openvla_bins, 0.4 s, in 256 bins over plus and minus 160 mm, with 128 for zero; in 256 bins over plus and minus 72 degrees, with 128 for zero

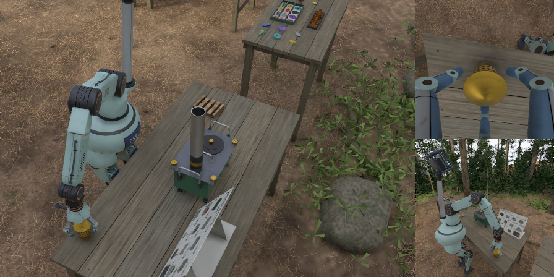R -529 372 1709, -5 69 72, 70 -48 52, 88, tips 0 -52 147, 45 26 147, -45 26 147. Base. Camera 1575, 5 -70 -71

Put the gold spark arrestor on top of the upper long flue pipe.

128 129 129 128 128 128 149 128 132 128 125 126 128 132 126 128 128 128 128
